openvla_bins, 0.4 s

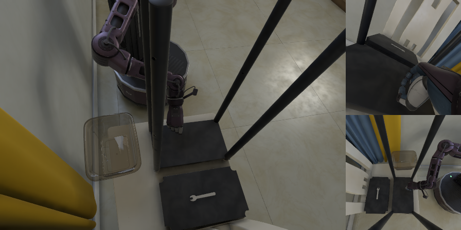R 29 63 809, 9 64 76, -5 77 -64, 0, tips 14 31 90, 16 46 92, 5 38 55, -9 36 49, -18 35 45. Camera 1234, 8 -50 -86

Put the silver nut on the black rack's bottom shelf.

128 139 141 130 130 131 0 128 126 129 127 130 129 128 128 129 128 127 129 128 128 128
